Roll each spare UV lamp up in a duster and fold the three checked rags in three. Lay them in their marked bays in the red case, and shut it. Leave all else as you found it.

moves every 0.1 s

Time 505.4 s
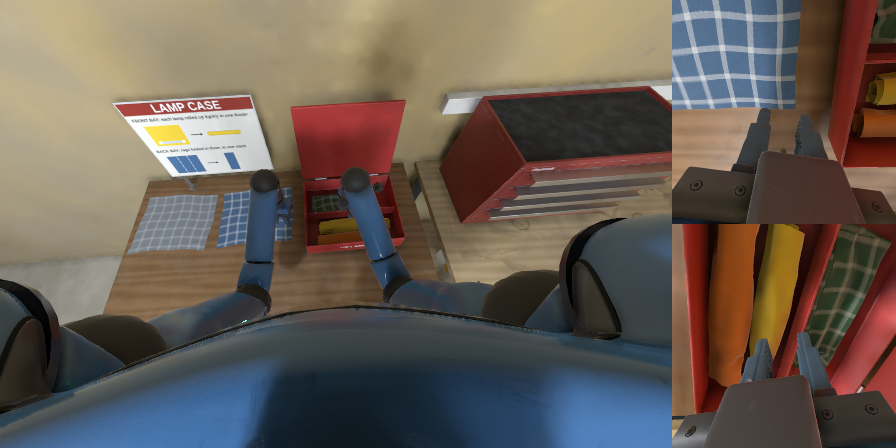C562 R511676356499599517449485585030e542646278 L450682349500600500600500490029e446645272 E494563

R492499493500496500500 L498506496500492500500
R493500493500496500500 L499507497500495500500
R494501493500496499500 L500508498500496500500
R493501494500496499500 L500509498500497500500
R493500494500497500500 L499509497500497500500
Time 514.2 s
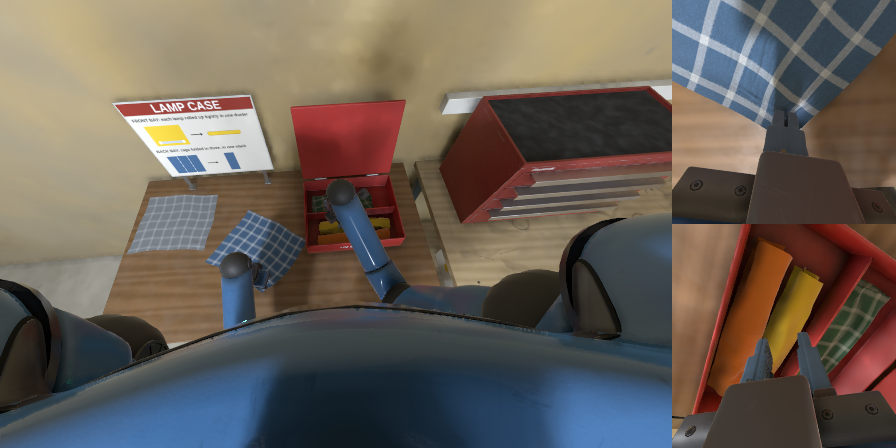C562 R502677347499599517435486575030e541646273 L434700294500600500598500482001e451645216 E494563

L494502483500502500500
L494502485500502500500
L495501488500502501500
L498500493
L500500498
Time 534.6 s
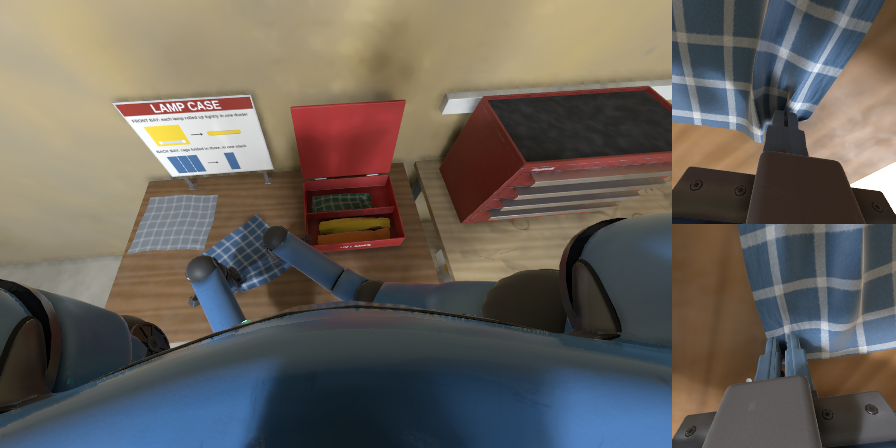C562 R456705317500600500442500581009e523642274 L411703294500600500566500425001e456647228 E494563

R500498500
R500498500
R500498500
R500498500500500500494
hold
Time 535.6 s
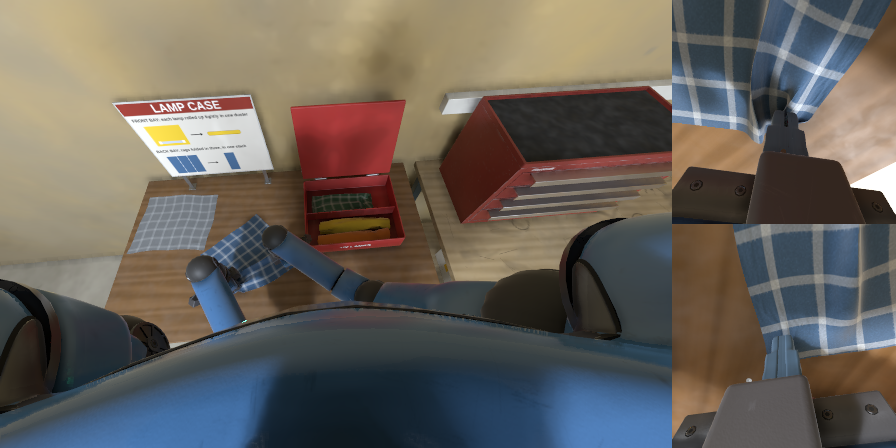C562 R456704317500600500442500581000e523642274 L411703294500600500566500425001e456647227 E494563

R500495500
R500496500
R500498500
hold
hold
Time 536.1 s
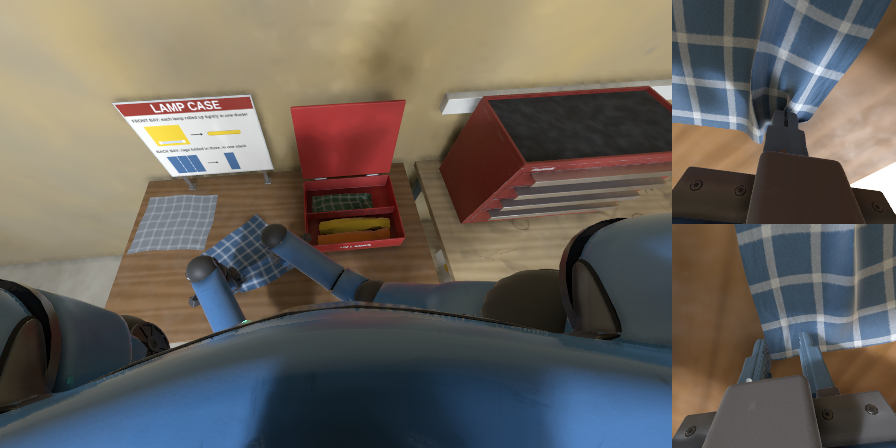C562 R456702317500600500442500581033e523642274 L411703294500600500566500425001e456647227 E494563

R498501499
R496502498
R496501499
hold
R500500500
hold
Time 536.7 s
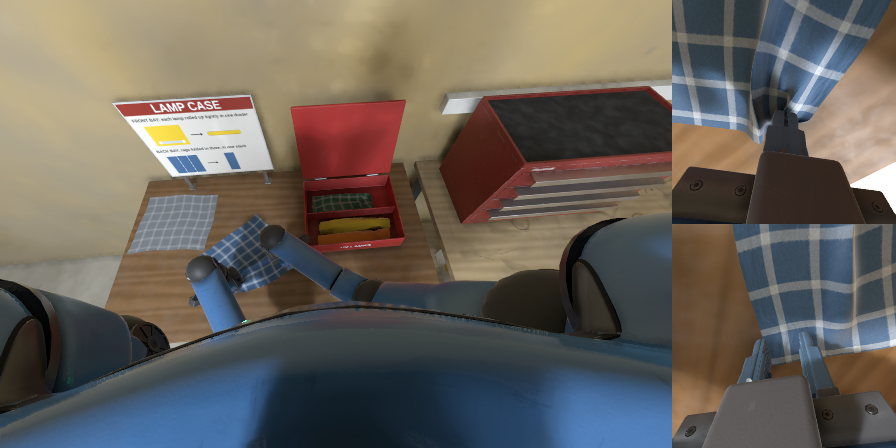C562 R455703317500600500442500581033e522642274 L411703294500600500566500425001e456647227 E494563

hold
R500502500
R500505500
R500504500
R500503500
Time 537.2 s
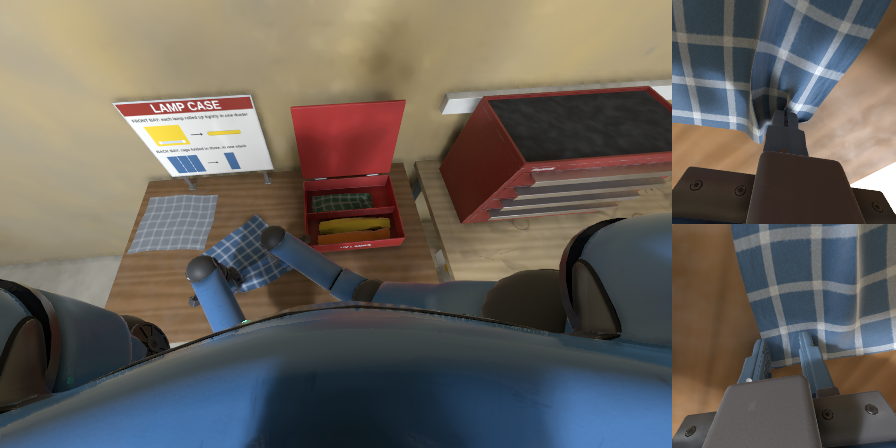C562 R455705317500600500442500581033e522642274 L411703294500600500566500425001e456647227 E494563

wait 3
R500501499
hold
R500501500
R500501500
R500501500
hold
hold
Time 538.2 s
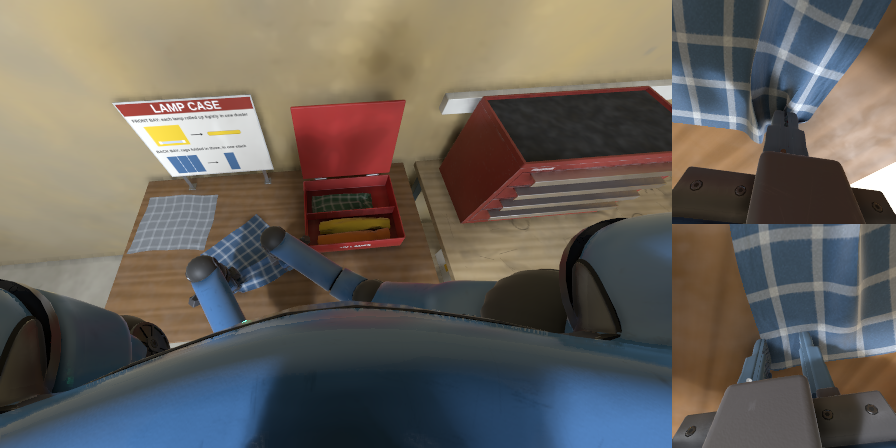C562 R455705317500600500442500581033e522642274 L411703294500600500566500425001e456647228 E494563

R500501500500500500490
R500502500500500500490
R500501500500500500490
hold
R500502500
hold
R501502500500500500490
R500501500500500500490
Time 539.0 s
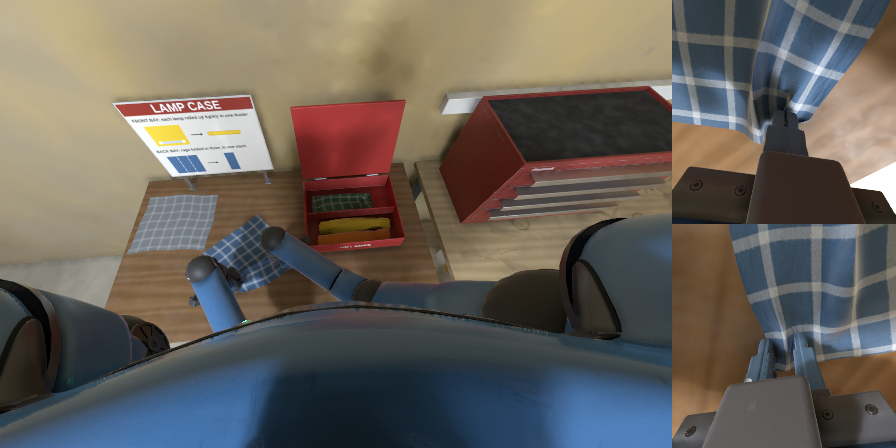C562 R455705317500600500442500581023e522642274 L411703294500600500566500425001e456647228 E494563

R500501500500500500490
R500502500500500500496
R501502500500500500503
hold
R501501500500500500492
hold
R500502500
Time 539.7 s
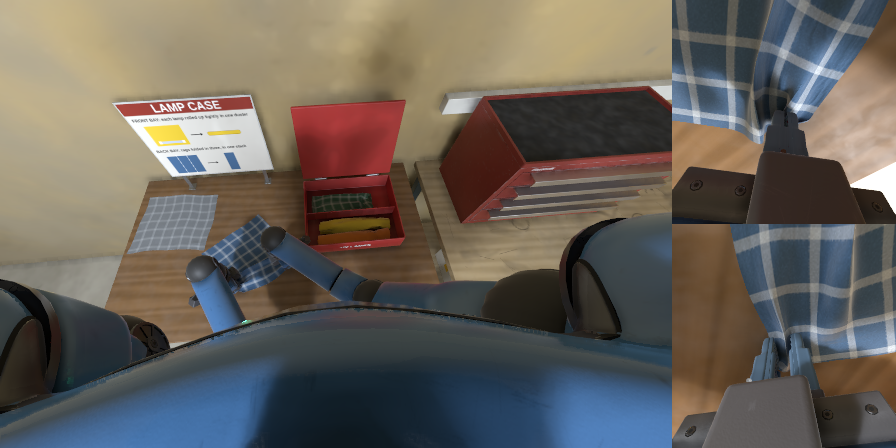C562 R455705317500600500442500581016e522642274 L411703294500600500566500425001e456647228 E494563

hold
hold
R501502499500500500503
R501501499500500500495
hold
R501502500
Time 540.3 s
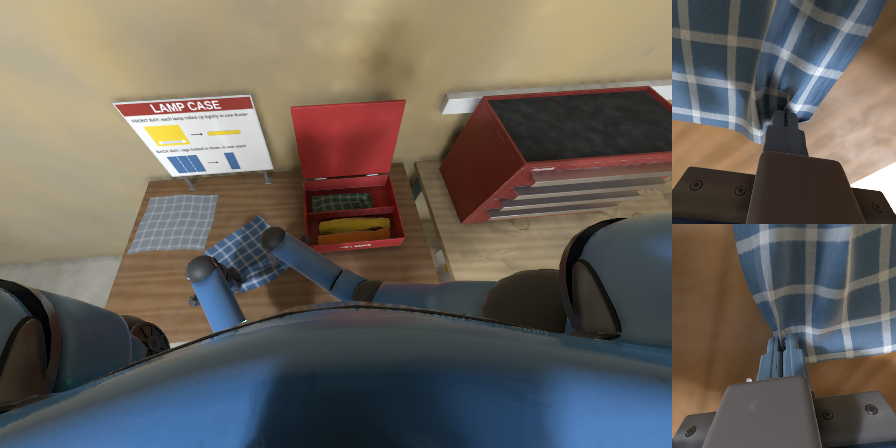C562 R455705317500600501442499581008e522642274 L411703294500600500566500425001e456647227 E494563

hold
hold
hold
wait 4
R502494501500502500500 L498492505500503500500
R502486504500505500500 L497485509501506501500
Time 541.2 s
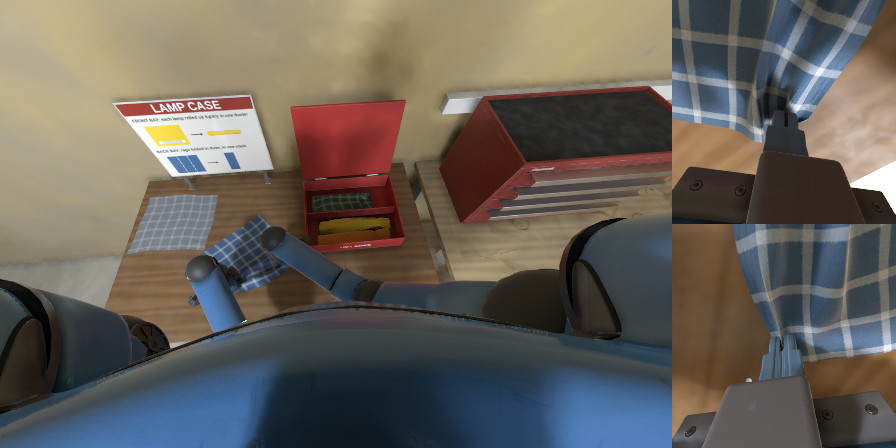C562 R455704317500600501443499582002e523642274 L411701294500600500564500423001e455647228 E494563

R502481506501506501500 L497482511501507501500
R502480506501506501500 L496481512501508501500
R503479506502507501500 L496480513502508501500
R502478507502507501500 L496480513502508501500
R502478507502507501500 L496479514503508501500
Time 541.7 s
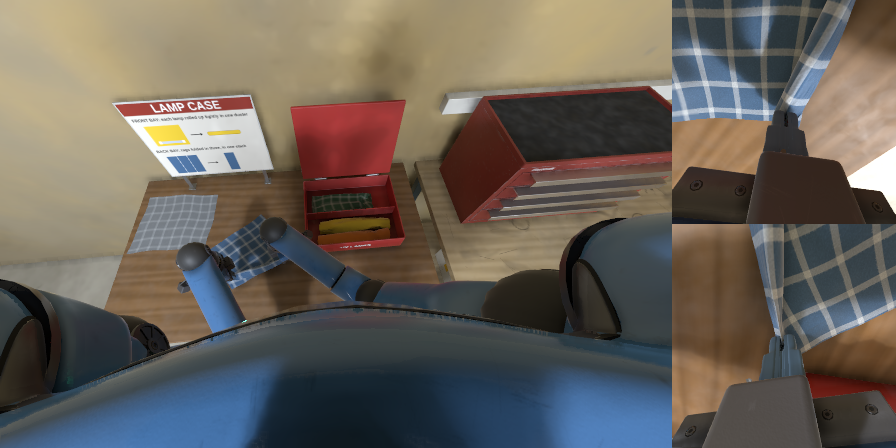C562 R456693321498600503453496588002e524642274 L409691301498600503552504415001e452648233 E494563

R501477508503506501500 L497479515503507502500
R501477509504506501500 L497478516503507502500
R501476510504506501500 L498478516504508502500
R500475511505506502500 L498477517505508502500
R500475512506506502500 L497476518506508503500
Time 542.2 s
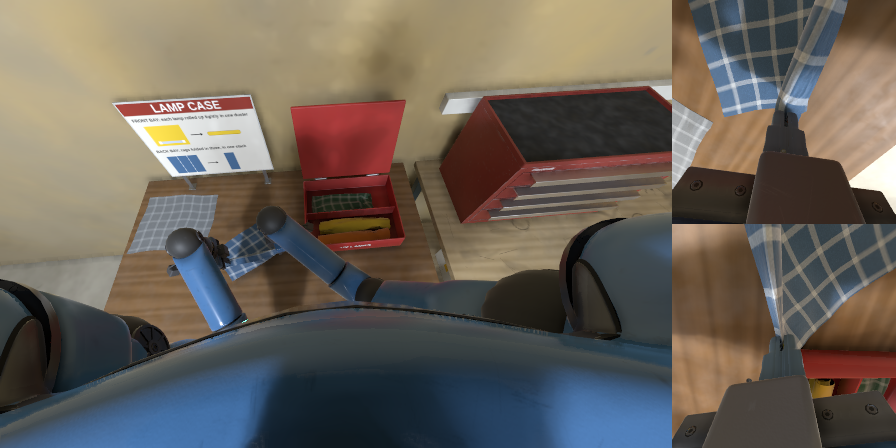C562 R457680326496599511464488593002e523642275 L407679310495599511539512409001e448649239 E494563

R500474512507506502500 L497476519507507503500
R500474513508507502500 L498476519508507503500
R501474514509506502500 L498475520509508503500
R501473515510506503500 L498475521509508503500
R500473515510506503500 L498474521510507502500
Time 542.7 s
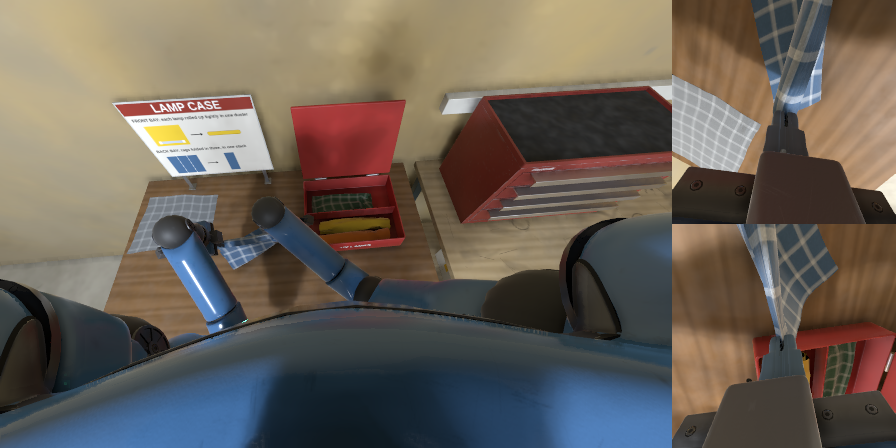C562 R457665333493596527476472593002e521641276 L406665321492596527525528407001e444649245 E494563

R500473516510505502500 L499474521510506502500
R500473516510504502500 L498474522510504502500
R500473517509503501500 L498473522510503502500
R500472518509503501500 L499472522509503502500
R500471518509503501500 L499471523509502502500
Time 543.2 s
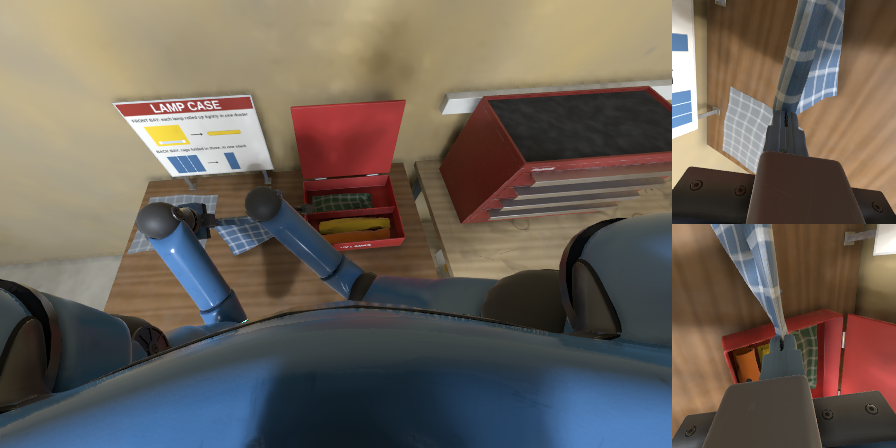C562 R457650343492589544484455588002e518639278 L405650333492589545516545412001e440648253 E494563

R500470519509502501500 L499470524509502502500
R501468520509502501500 L499468524509503501500
R501466521510503502500 L499466525509503501500
R501466521510503502500 L500466525509502502500
R501467522509502501500 L501467525509502502500
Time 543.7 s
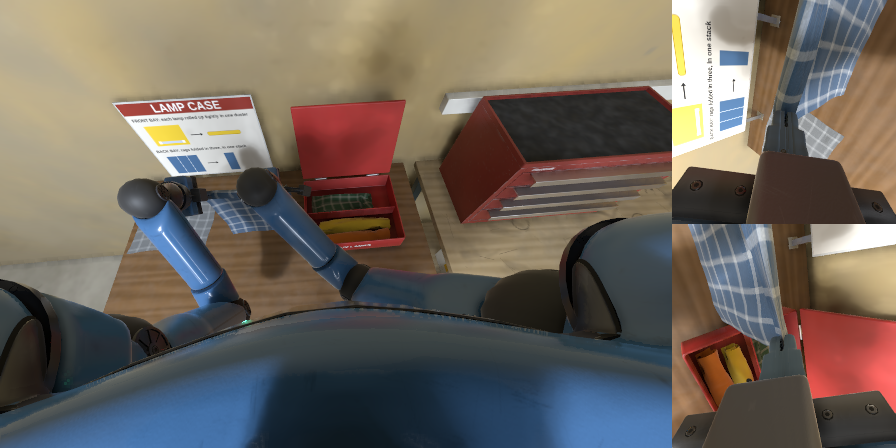C562 R457632354492580559490440579002e513635283 L405632347492580559510560421001e434646266 E494563

R501469522508502501500 L501469525509502501500
R502473521507502501500 L501473524507501500500
R503477521506501500500 L502477523505501500500
R504483521 L503483521504501501500
R506489519502500500500 L505489520
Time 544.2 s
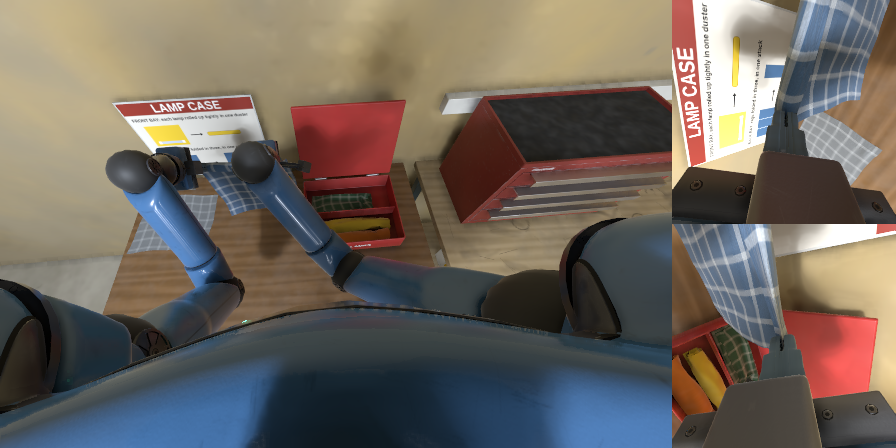C562 R458619366493573568492432573002e508630289 L406618360493572569508569428001e429641278 E494563

R512492519 L511493519
R518494520 L518493519
R525495520 L524495520
R530495520 L529495520
R534496519 L534496520
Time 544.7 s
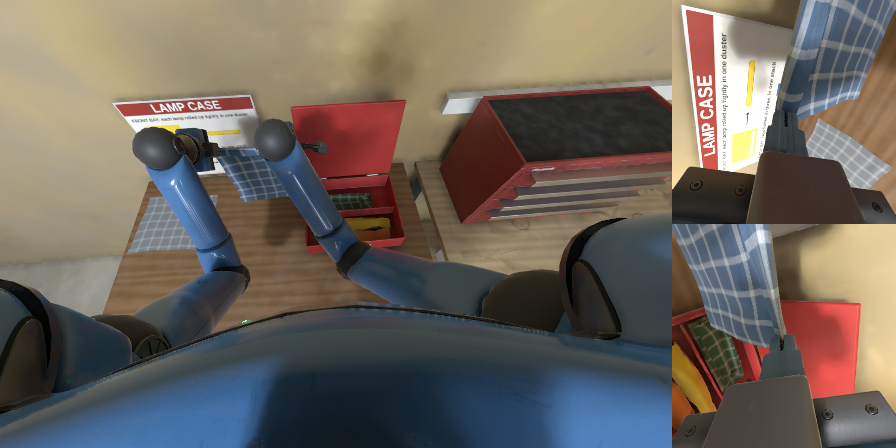C562 R469615377493572569492431572002e513629296 L417615371493572569508569428001e433638286 E494563

R536496519 L536496519
R538497518 L537497517
R538498516 L537497516
R536499514 L536498514
R535499513 L534499512
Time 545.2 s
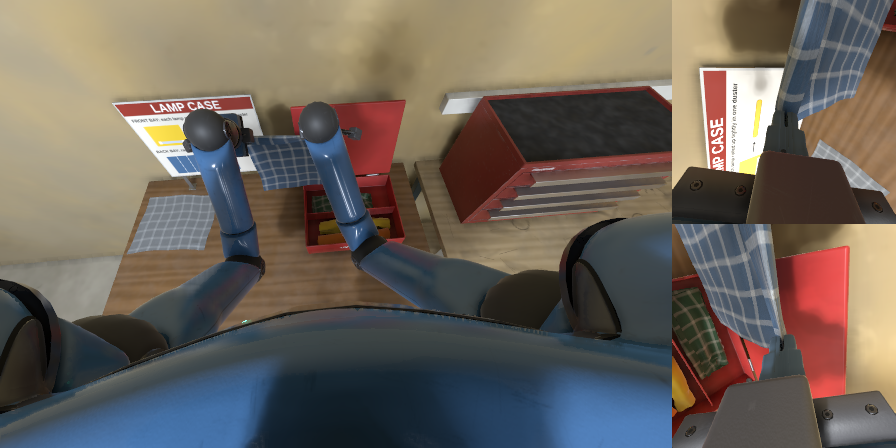C562 R489614386493572569492431572002e522631301 L437614381493572569508569428001e443635292 E494563

R535499511 L534500511
R535499510 L535500510
R537501510500501500500 L537500510
R539501510 L538501510
R539501510 L539502509
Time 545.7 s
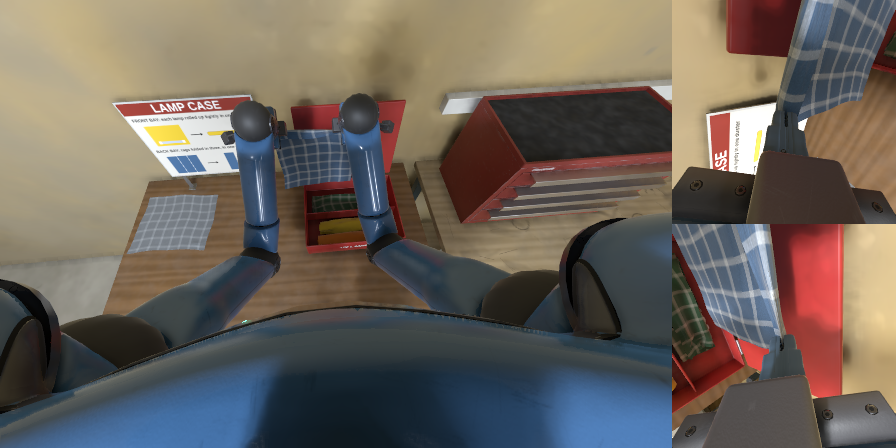C562 R509614392493572569493431572002e533632303 L457614387493572569508569428001e453632295 E494563

R538502509 L538502509
R535503508 L534502508
R531503507 L530503506
R526503505 L525503505
R520503504 L520503504
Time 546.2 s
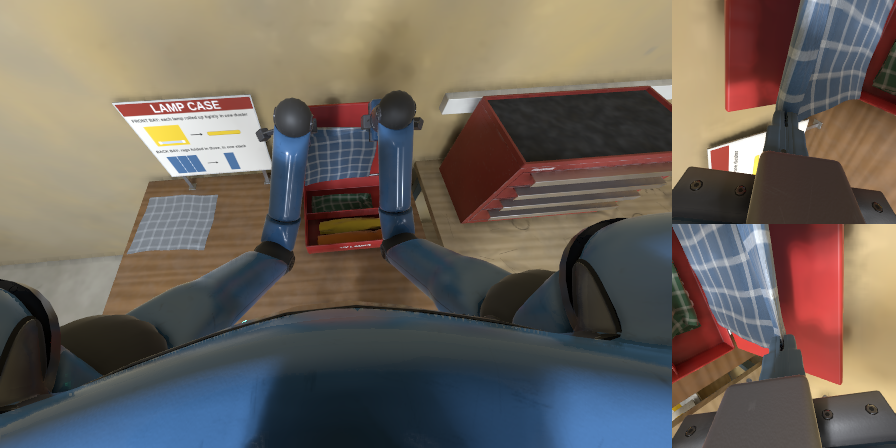C562 R527616397493572569493431572002e542633304 L475616391493572569508569428001e462630297 E494563

R514503503 L513504503
R508505502 L507505502
R504509501 L503509500
R501513500 L500514499
R500518499 L499518500
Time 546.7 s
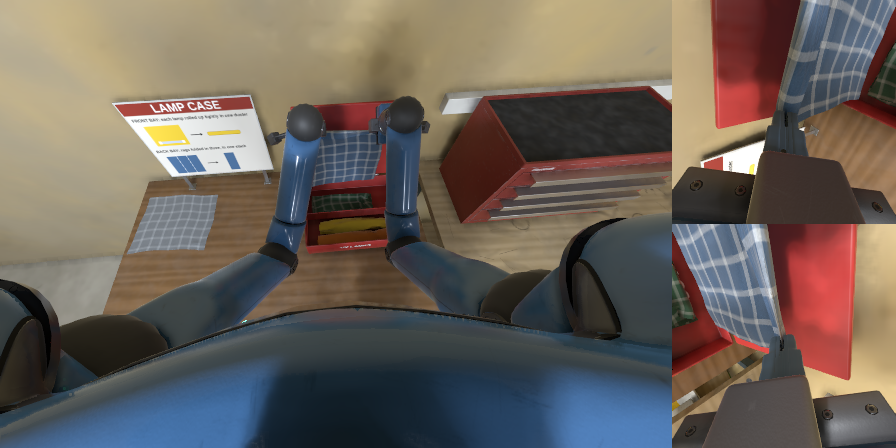C562 R532621398493573568493431572002e545635302 L480621392493572569507569428001e463631295 E494563

R500522499 L499522500
R500524499 L500524499
R500522500 L500523499
R500514500 L500514500
hold
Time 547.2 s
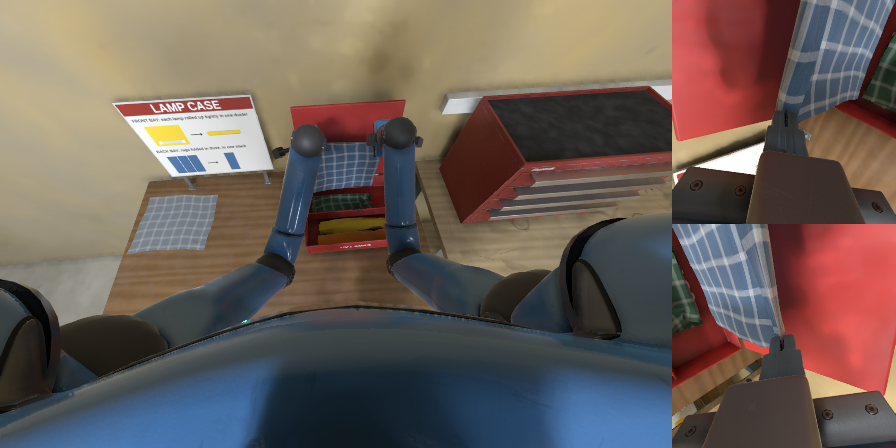C562 R532632398493572569493431572002e545639296 L480632392493572569507569428001e462635290 E494563

R500500499
hold
hold
hold
hold
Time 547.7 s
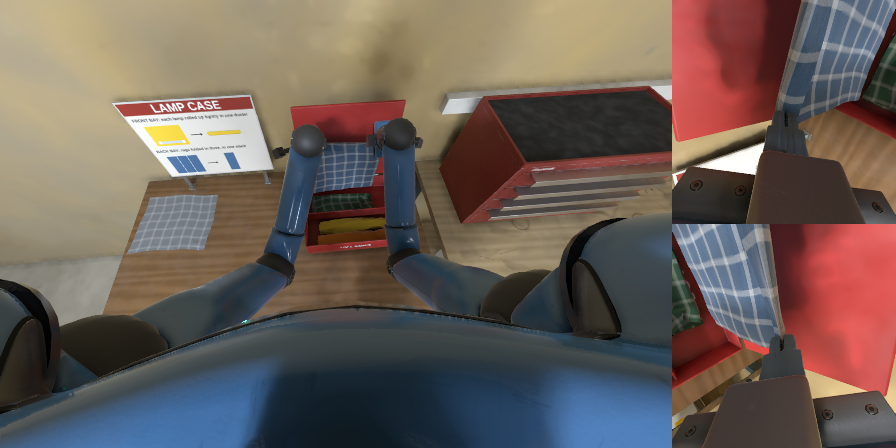C562 R532632397493572569493431572002e546639295 L480632392493572569508569428001e462635290 E494563

hold
R500499500
hold
hold
hold
R501503495500501500500 L500503496500501500500
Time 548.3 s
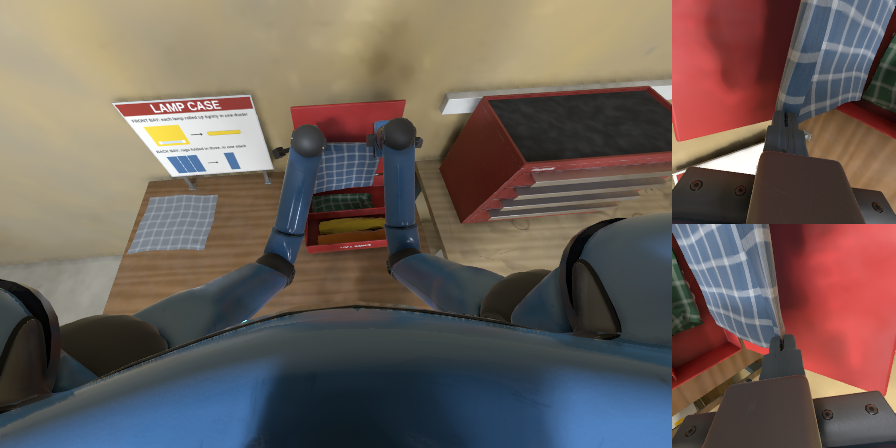C562 R532632398493572569493431572002e546639295 L480632392493572569508569428001e462635290 E494563

R502506489500502500500 L500507493499502500500
R501508487499502500500 L500509491499502500500
R501510488 L500510490498501500500
R502513489498501499500 L501513489498501500500
R502515489497501499500 L501514489497500500500
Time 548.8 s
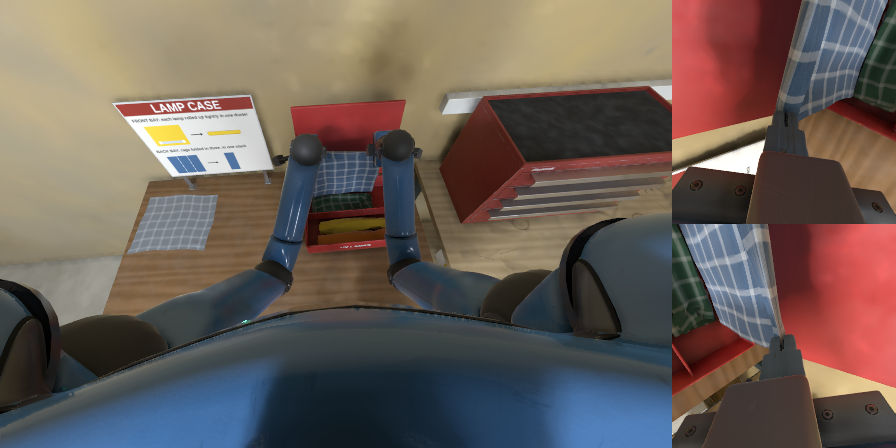C562 R532637392495574567494433574002e546642289 L480637388495574567506567426001e460637286 E494563

R501514489497500500500 L501515488497500500500
R501515488497500500500 L501515488497500500500
R502515488496500500500 L501515487496500500500
R502516487496500500500 L501515487496500500500
R502516487496500499500 L501516487496500500500
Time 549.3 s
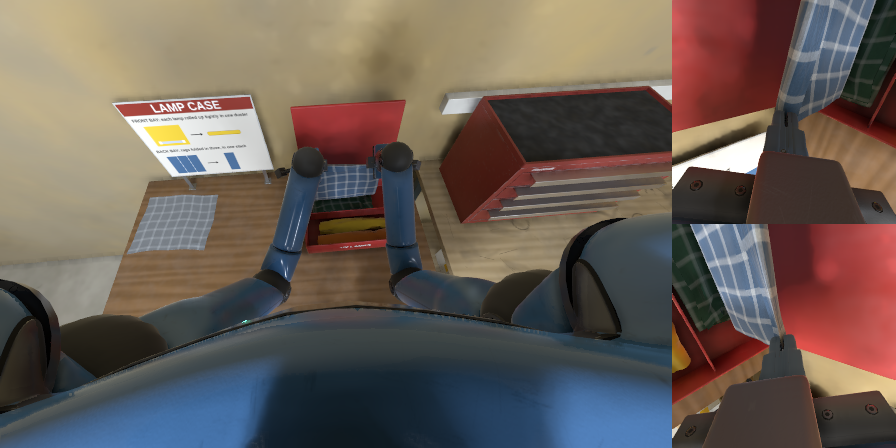C562 R533646385495578562494438578002e547644283 L481646381495578562506562422001e459640280 E494563

R502516487496500499500 L501517487495500500500
R501515487495500500500 L501515487495500500500
R501515487495500500500 L501515488495500500500
R502515488495500499500 L501515488495500500500
R502514489495500499500 L501514488495500499500
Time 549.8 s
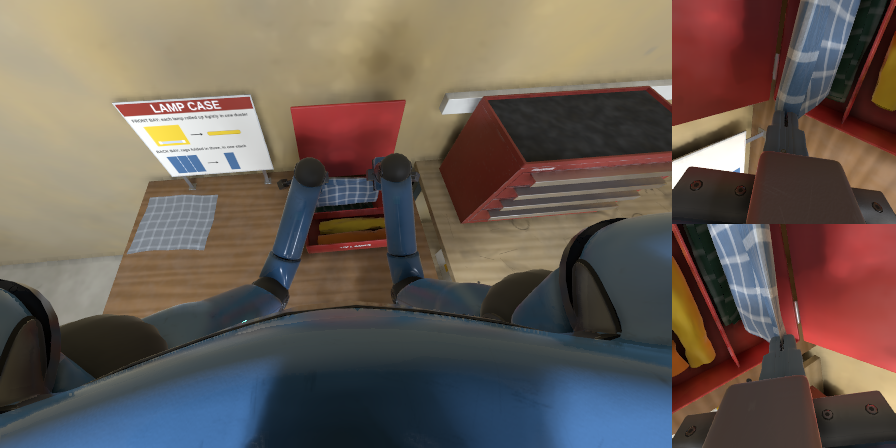C562 R534655378496584555493445583002e548646278 L482655374496584554506555416001e458642276 E494563

R501513489495501500500 L501513489495500499500
R501512489496501500500 L500512490496500500500
R501511491496500500500 L501511491496500500500
R501509493496500500500 L501509492496500500500
R501505495 L500505495
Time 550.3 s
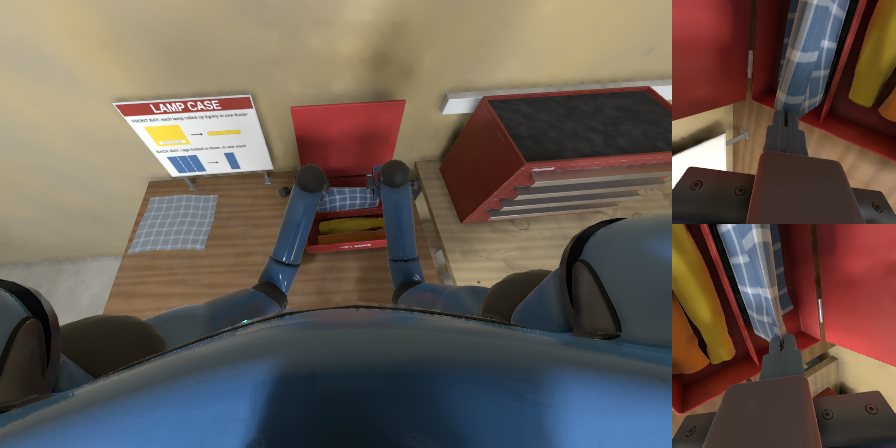C562 R534661373496588548494452588002e549647275 L482661369497588548507548412001e457643274 E494563

hold
hold
hold
hold
hold
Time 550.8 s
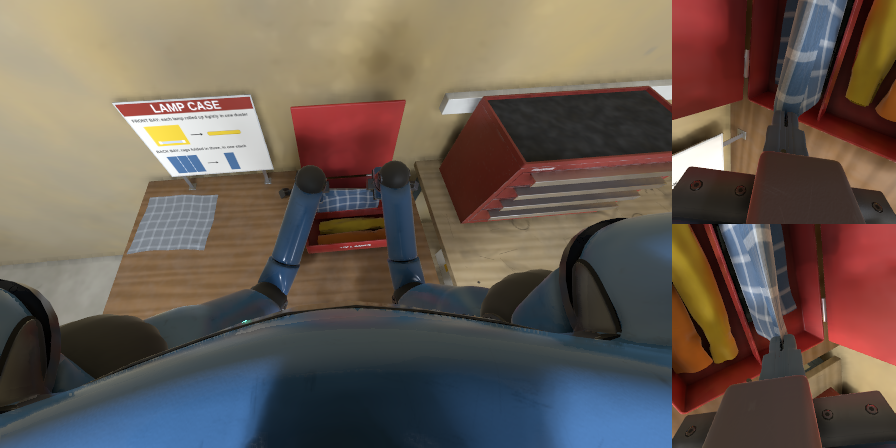C562 R534661372496588547494452588002e549647275 L482662368497588547507547412001e457643273 E494563

hold
hold
hold
hold
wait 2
R500501505499500499500 L499501504
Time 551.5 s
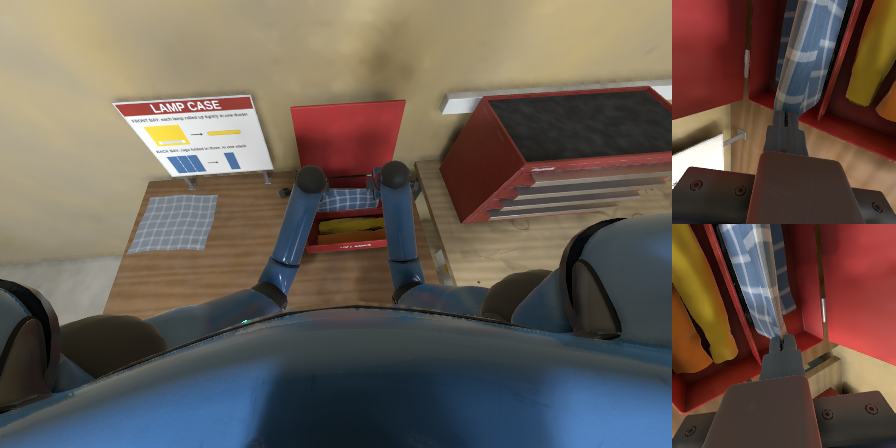C562 R534662373496588547494453588002e549647275 L482662369497588547507547412001e457643273 E494563

R499502510 L498502509499499500500
R498503513499499500500 L498503512
R498504514499499500500 L497504513499500500500
R498505513499500500500 L497505512498500500500
R497505513499500500500 L498505512
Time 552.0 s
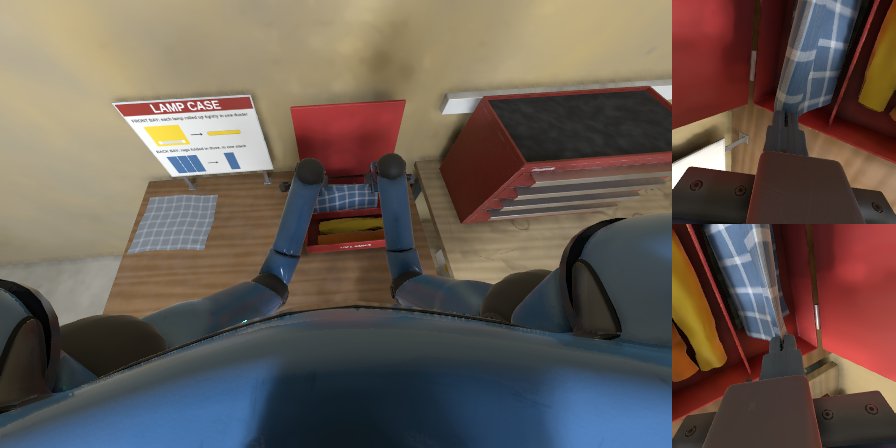C562 R533664380496589545493454589002e548645281 L481664375496589545508545411001e458641278 E494563

R498506513498500500500 L498506513499500500500
R498507513 L497507514499500500500
R498509513499500500500 L497509514498500500500
R498510514499500500500 L497510514
R498511514498500499500 L497510513499500500500
